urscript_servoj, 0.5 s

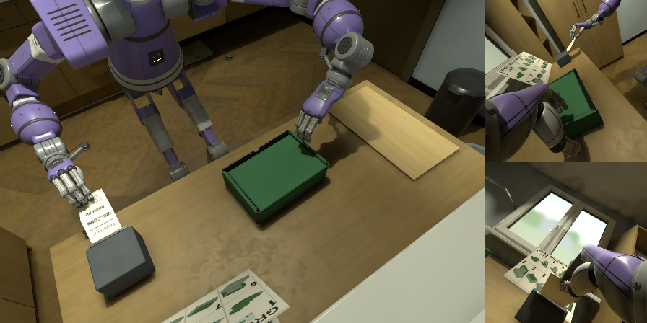R joints -28 39 28 123 33 24 12, 376 -368 129, 86 11 -50, 50 6 86, 0, tips 15 43 124, 20 54 126, 4 54 125, -12 48 121. L joints 103 56 -78 81 118 -67 -66, 539 229 119, 0 -6 -100, -15 99 -6, 67, tips 15 -6 124, 21 -88 125, 4 -88 125, -12 -88 122. Torso joints 380. Base. Camera 927 -206 722, -54 28 -79, 57 82 -9
servoj([-0.4974, 0.6745, 0.4886, 2.1477, 0.5783, 0.4121, 0.2115]) # right
rq_move(255) # right
set_thumb([0.015, 0.043, 0.124]) # right
set_index([0.020, 0.054, 0.126]) # right
set_middle([0.004, 0.054, 0.125]) # right
set_ring([-0.012, 0.048, 0.121]) # right
servoj([1.8009, 0.9826, -1.3618, 1.4137, 2.0532, -1.1725, -1.1508]) # left
rq_move(77) # left
set_thumb([0.015, -0.006, 0.124]) # left
set_index([0.021, -0.088, 0.125]) # left
set_middle([0.004, -0.088, 0.125]) # left
set_ring([-0.012, -0.088, 0.122]) # left
set_torso([0.380])
set_base([0.000, 0.000, 0.0000])

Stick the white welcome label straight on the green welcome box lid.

servoj([-0.4094, 0.7591, 0.6838, 2.3512, 0.6846, -0.0932, 0.2911]) # right
set_thumb([0.017, 0.058, 0.118]) # right
set_index([0.020, 0.043, 0.121]) # right
set_middle([0.005, 0.049, 0.122]) # right
servoj([1.9308, 0.7847, -1.4146, 1.2977, 1.8690, -1.2558, -0.9604]) # left
set_index([0.021, -0.087, 0.125]) # left
set_ring([-0.012, -0.089, 0.122]) # left
set_base([0.000, 0.000, -0.0002])
